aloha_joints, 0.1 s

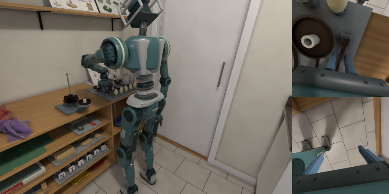R joints 1 27 -83 36 -156 10 60, 83 -329 482, 0 0 -100, 0 -100 0, 110. L joints 73 1 -110 58 -94 64 65, 496 -9 837, 0 -1 -100, -9 100 -1, 25. Torso joints 498. Base. Camera -705 787 1421, 60 -69 -41, -74 -67 5
[1.281, 0.021, -1.924, 1.007, -1.638, 1.112, 1.142, 0.23, 0.017, 0.476, -1.448, 0.628, -2.731, 0.174, 1.052, 1.00, 0.498, 0.000, 0.000, 0.000]

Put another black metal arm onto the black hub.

[1.278, 0.019, -1.925, 1.003, -1.640, 1.108, 1.141, 0.23, 0.017, 0.476, -1.449, 0.627, -2.730, 0.173, 1.052, 1.00, 0.498, 0.000, 0.000, 0.000]
